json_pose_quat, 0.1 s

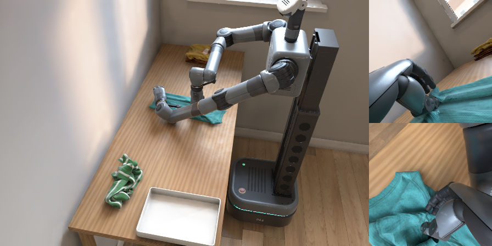R 454 93 52, -9 -53 -84, 5 84 -54, 26, tips 17 25 124, 25 68 125, 6 68 124, -14 66 121. L 705 -10 30, 21 -73 -66, -34 57 -74, 20, tips 17 -28 123, 25 -65 125, 6 -65 124, -14 -65 121. Base. Camera 292 1527 1208, 13 -74 -66, -98 -18 1
{"right": {"position": [0.454, 0.093, 0.052], "rotation": [0.035, -0.036, -0.959, 0.278], "gripper": 0.026, "thumb": [0.017, 0.025, 0.124], "index": [0.025, 0.068, 0.125], "middle": [0.006, 0.068, 0.124], "ring": [-0.014, 0.066, 0.121]}, "left": {"position": [0.705, -0.010, 0.030], "rotation": [0.021, -0.204, 0.887, -0.414], "gripper": 0.020, "thumb": [0.017, -0.028, 0.123], "index": [0.025, -0.065, 0.125], "middle": [0.006, -0.065, 0.124], "ring": [-0.014, -0.065, 0.121]}, "base": [0.000, 0.000, 0.000]}

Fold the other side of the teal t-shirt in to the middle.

{"right": {"gripper": 0.025, "thumb": [0.017, 0.026, 0.123], "index": [0.026, 0.068, 0.125], "middle": [0.006, 0.068, 0.125], "ring": [-0.015, 0.068, 0.121]}, "left": {"gripper": 0.021, "index": [0.025, -0.066, 0.125], "ring": [-0.014, -0.066, 0.121]}}
